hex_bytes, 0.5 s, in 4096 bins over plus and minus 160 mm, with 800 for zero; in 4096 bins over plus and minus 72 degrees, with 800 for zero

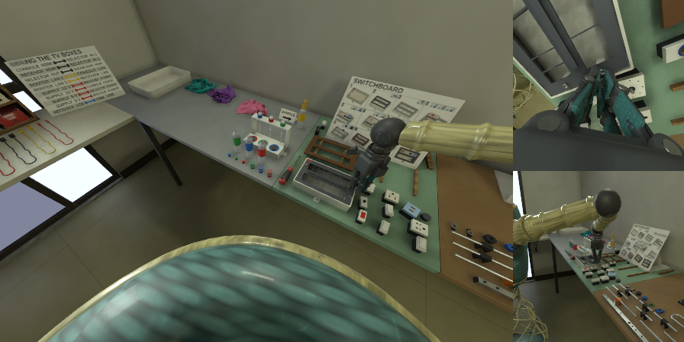R 393 544 373, 4 99 -13, 96 0 29, 8. Base. Camera 602, 0 77 63, 100 0 0

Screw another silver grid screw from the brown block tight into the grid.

86B73A7F88C87FBE5EFFF800800800
